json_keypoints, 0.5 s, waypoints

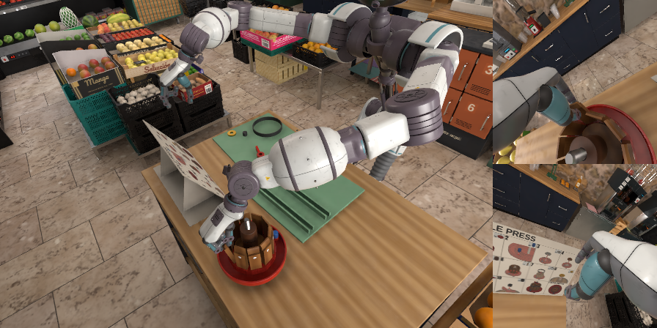R 824 -347 1203, 0 0 -100, 94 -35 0, 43, tips 21 14 154, 21 101 155, 8 54 93. L 981 213 1025, -10 2 -99, -99 -2 10, 0, tips 21 -45 153, 24 -73 155, 9 -55 78. Base. Camera 1136 698 1806, -36 -64 -68, -82 56 -10
{"right": {"points": [823.2, -346.6, 1322.8, 794.2, -335.9, 1202.6, 853.0, -358.0, 1202.9], "thumb": [20.9, 14.5, 153.5], "index": [21.4, 101.0, 154.9], "middle": [8.4, 54.4, 92.9]}, "left": {"points": [992.9, 210.6, 1144.2, 970.9, 212.6, 1025.9, 990.8, 213.0, 1023.8], "thumb": [21.0, -44.7, 153.1], "index": [24.0, -73.2, 154.6], "middle": [9.0, -55.5, 78.4]}, "base": [0.0, 0.0, 0.000]}

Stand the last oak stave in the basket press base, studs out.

{"right": {"points": [823.1, -346.5, 1322.8, 794.0, -335.8, 1202.7, 852.9, -357.9, 1202.9], "thumb": [21.4, 14.5, 153.5], "index": [21.5, 101.5, 154.9], "middle": [8.4, 54.4, 93.0]}, "left": {"points": [993.0, 211.3, 1135.1, 963.8, 212.6, 1018.3, 983.6, 213.0, 1015.1], "thumb": [22.3, -58.4, 148.6], "index": [25.9, -59.5, 149.8], "middle": [9.0, -55.5, 78.3]}}
